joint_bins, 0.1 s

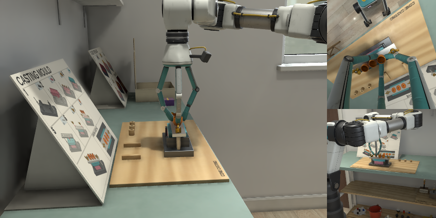R joints 103 36 -91 123 96 -90 52, 500 -60 104, 1 -1 -100, 82 57 0, 21, tips 0 -17 199, 14 8 199, -15 8 199. Torso joints 283. Base. Camera 473 851 334, 7 -97 -22, -100 -7 -2

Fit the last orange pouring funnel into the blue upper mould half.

129 128 128 130 127 127 129 9 128 128 128 128 128 128 128 128 128 128 128 128 128
